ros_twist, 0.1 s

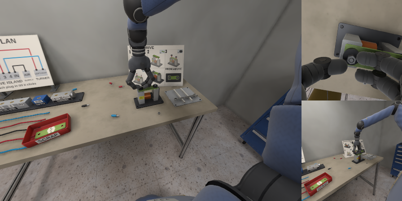R 623 -90 120, 0 0 -100, 20 -98 0, 12, tips 0 -18 158, 15 16 160, -15 16 160. Base. Head -14 40. Camera 137 -25 433, 74 -18 -64, -24 -97 0

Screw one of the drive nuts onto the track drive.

twist: {linear: {x: 0.005, y: -0.005, z: 0.001}, angular: {x: -0.02, y: -0.01, z: 1.28}}
gripper: {position: 0.005}
thumb: {thumb_x: 0.000, thumb_y: 0.050, thumb_z: 0.000}
index: {index_x: 0.000, index_y: -0.051, index_z: 0.001}
middle: {middle_x: 0.000, middle_y: -0.043, middle_z: -0.001}
cmd_vel: {linear: {x: 0.000, y: 0.000}, angular: {z: 0.00}}
head: {pan: 0.00, tilt: 0.00}
